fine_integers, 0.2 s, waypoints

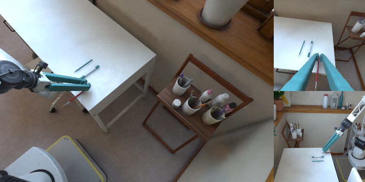R 640 201 61, 54 -1 -84, 0 -100 1, 7. Camera 536 -279 873, 33 27 -91, 70 -71 5
63966,20071,6065,30085,-28,8835,721

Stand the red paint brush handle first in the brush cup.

58675,20137,5842,30301,-84,8406,3400
